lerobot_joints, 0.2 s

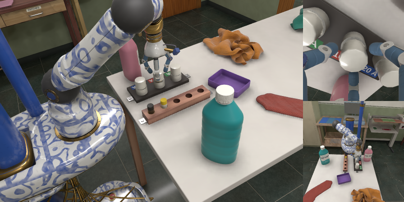R joints 47 49 81 121 -56 64 -119, 427 90 81, 0 0 -100, -100 -2 0, 53, tips 0 -35 147, 30 18 146, -30 18 146. Torso joints 586. Base. Camera 60 -683 669, 29 70 -65, 88 -47 -11
{"j1.pos": 46.7, "j2.pos": 48.7, "j3.pos": 80.9, "j4.pos": 120.8, "j5.pos": -55.5, "j6.pos": 64.0, "j7.pos": -118.8, "grip.pos": 38, "thumb_x.pos": 0.0, "thumb_y.pos": -34.6, "thumb_z.pos": 146.6, "index_x.pos": 30.0, "index_y.pos": 17.6, "index_z.pos": 146.3, "middle_x.pos": -29.9, "middle_y.pos": 17.6, "middle_z.pos": 146.3, "t1.pos": 585.7, "forward.pos": 0.0, "left.pos": 0.0, "turn_left.pos": 0.0}

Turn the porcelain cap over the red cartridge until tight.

{"j1.pos": 47.5, "j2.pos": 53.6, "j3.pos": 84.4, "j4.pos": 120.8, "j5.pos": -59.5, "j6.pos": 68.3, "j7.pos": -142.8, "grip.pos": 38, "thumb_x.pos": 0.0, "thumb_y.pos": -34.0, "thumb_z.pos": 146.6, "index_x.pos": 29.6, "index_y.pos": 17.1, "index_z.pos": 146.2, "middle_x.pos": -30.0, "middle_y.pos": 17.7, "middle_z.pos": 146.3, "t1.pos": 585.8, "forward.pos": -0.1, "left.pos": 0.0, "turn_left.pos": 0.0}
